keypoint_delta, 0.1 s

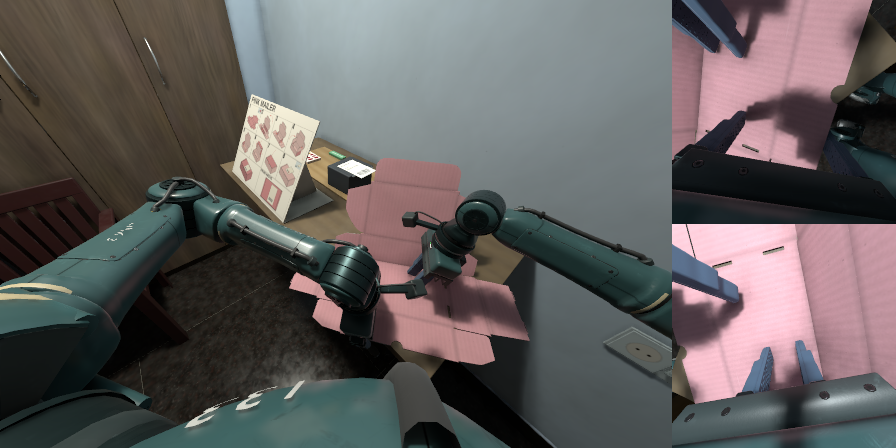R 176 422 303, -28 96 7, 23 0 97, 32. L 67 431 227, 24 94 26, -22 31 -92, 102. Base. Camera 439, 0 65 76, 100 0 0

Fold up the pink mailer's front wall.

R500510501499499494501500502 L499490496505501517502492505 B500500500
